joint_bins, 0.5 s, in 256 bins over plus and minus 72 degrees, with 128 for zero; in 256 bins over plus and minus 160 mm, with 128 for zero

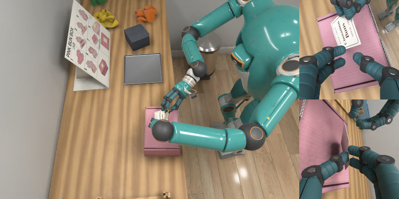R joints 75 15 -59 100 4 -61 78, 541 202 130, 74 59 -33, 46 -8 88, 0, tips 0 -7 145, 12 5 146, -12 6 145. L joints 85 65 -49 62 112 -96 -12, 576 288 149, -6 -50 -86, -86 47 -21, 11, tips 0 15 145, 12 -14 147, -12 -14 147. Torso joints 449. Base. Camera 645 771 1115, -3 -54 -84, -99 14 -5

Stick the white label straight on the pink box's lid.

129 126 128 125 127 129 128 0 128 128 128 128 128 128 128 128 128 128 128 128 128 128 128 128 24 128 128 128 128 128 128 128 128 128 128 128 128 128
